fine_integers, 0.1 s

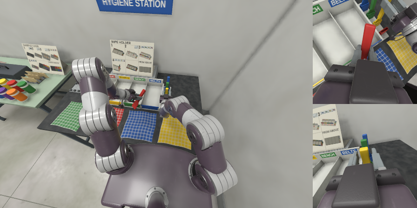R 618 20 158, 100 2 0, 2 -100 0, 41. L 502 224 173, 52 -49 -70, -68 -73 1, 23. Base. Camera 15 13 805, 57 9 -82, 16 -99 0
61823,1976,15797,-22183,-244,-22081,4097,50230,22383,17331,24708,-9681,10348,2295,0,0,0

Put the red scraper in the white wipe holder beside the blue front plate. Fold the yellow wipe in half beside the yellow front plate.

61035,2033,16170,-22084,-239,-22169,4865,50246,22389,17334,24712,-9687,10352,1305,-5,4,-4
